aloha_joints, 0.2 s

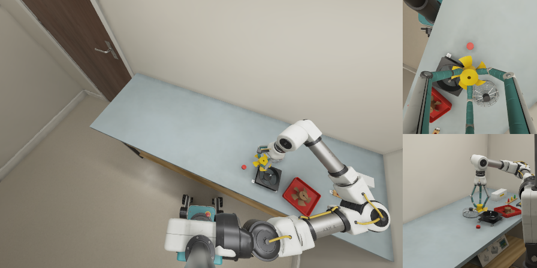R joints 97 79 -74 120 -81 104 -118, 389 -320 128, 0 1 -100, 94 -34 0, 38, tips 0 -26 199, 21 12 199, -23 13 199. Torso joints 280. Base. Camera 123 -5 934, 45 4 -89, 8 -100 -1
[1.687, 1.372, -1.296, 2.093, -1.422, 1.818, -2.052, 0.22, 0.000, -0.026, 0.199, 0.021, 0.012, 0.199, -0.023, 0.013, 0.199, 0.280, 0.000, 0.000, 0.000]

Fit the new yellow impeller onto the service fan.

[1.673, 1.571, -1.276, 2.173, -1.399, 1.820, -2.169, 0.13, 0.000, -0.017, 0.196, 0.007, 0.005, 0.195, -0.009, 0.005, 0.195, 0.280, 0.000, 0.000, 0.000]
